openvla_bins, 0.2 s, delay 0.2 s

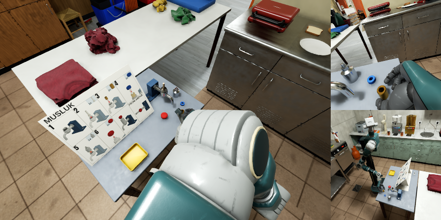R 101 12 825, -34 -23 91, 89 -39 24, 23, tips 15 21 125, 15 73 126, 7 43 74, -10 41 65, -22 40 59. Base. Head -57 57. Camera 729, 0 -54 -84

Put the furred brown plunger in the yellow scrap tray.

120 109 109 131 115 115 60 128 128 128 128 128 128 128 128 128 128 128 128 128 128 128 128 128 128 128 128
